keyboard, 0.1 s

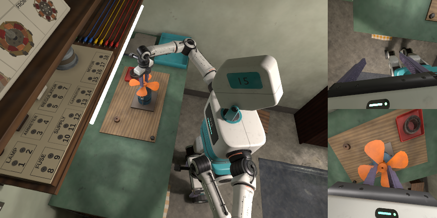R -66 1041 865, -1 100 0, 61 0 79, 37. L 190 1023 240, 0 100 0, -9 0 100, 128. Base. Camera 2103, 5 84 54, 100 -6 0

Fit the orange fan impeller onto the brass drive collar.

R> f4 x9
